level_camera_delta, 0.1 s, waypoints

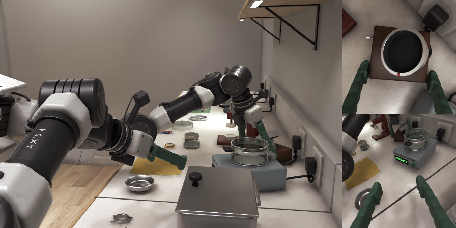R -19 280 745, 54 52 67, 78 0 -62, 75. L 274 367 1037, 33 93 16, 45 0 -89, 122. Camera 410, 0 23 97, 100 2 0

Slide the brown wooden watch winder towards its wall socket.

R502501499502500499500 L507501492500504499488
